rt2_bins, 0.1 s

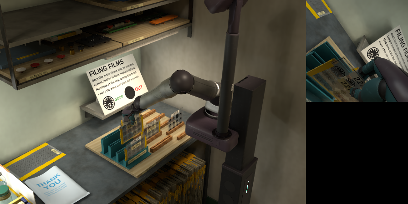R 473 210 250, 8 -34 -94, 100 3 8, 1, tips 16 38 125, 24 54 126, 7 53 126, -10 43 56, -22 42 51. Camera -699 1371 1275, 58 -66 -48, -75 -66 0

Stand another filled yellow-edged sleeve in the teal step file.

0 130 131 121 128 127 128 255 128 128 128 128 128 128 128 128 128 128 128 128 128 128 128
